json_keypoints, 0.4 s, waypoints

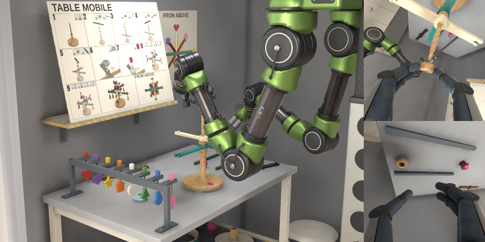R 607 -301 871, 50 31 -81, -30 94 17, 46, tips 0 -33 146, 12 30 147, -12 31 147. L 484 53 1078, -2 -81 -59, 96 15 -23, 30, tips 0 25 148, 12 -16 145, -12 -28 147. Base. Camera -534 1478 1405, 60 -77 -22, -79 -62 0
{"right": {"points": [546.9, -337.9, 968.0, 617.2, -331.8, 865.4, 597.1, -269.8, 876.7], "thumb": [0.0, -32.5, 146.0], "index": [11.5, 30.3, 146.7], "middle": [-11.5, 31.2, 146.7]}, "left": {"points": [486.3, 150.2, 1148.3, 508.1, 56.8, 1072.0, 460.0, 49.5, 1083.5], "thumb": [0.0, 25.2, 147.7], "index": [11.5, -16.2, 144.8], "middle": [-11.5, -27.5, 146.5]}, "base": [0.0, 0.0, 0.000]}

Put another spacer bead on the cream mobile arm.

{"right": {"points": [547.0, -337.9, 968.0, 617.3, -331.9, 865.4, 597.1, -269.7, 876.7], "thumb": [0.0, -32.9, 145.9], "index": [11.5, 30.1, 146.7], "middle": [-11.5, 30.9, 146.6]}, "left": {"points": [482.4, 153.3, 1095.5, 499.7, 58.3, 1022.3, 466.2, 53.3, 1028.9], "thumb": [0.0, 22.2, 147.3], "index": [10.5, -11.8, 144.0], "middle": [-11.5, -27.1, 147.1]}}
